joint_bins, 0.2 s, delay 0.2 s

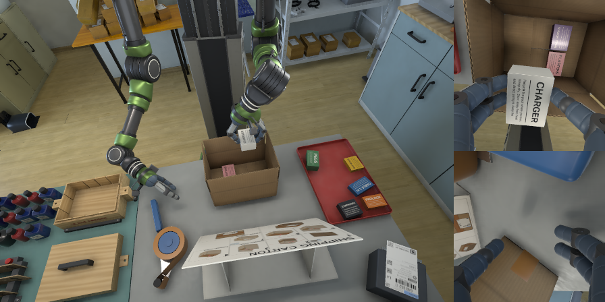R joints 13 2 63 85 -68 88, 488 -118 838, 12 63 -77, -63 -55 -55, 60, tips 0 -40 146, 12 38 147, -12 38 146. L joints 3 -17 128 40 -99 113, 360 167 1017, -1 0 -100, 26 -97 0, 45, tips 0 31 145, 12 -31 146, -12 -31 147. Torso joints 782. Base. Camera 861 217 1611, -59 -15 -79, -11 99 -11

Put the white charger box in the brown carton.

128 128 128 128 128 128 123 128 128 128 128 128 128 128 128 128 128 127 102 128 148 112 60 128 128 128 128 128 128 128 128 128 128 128 128 128
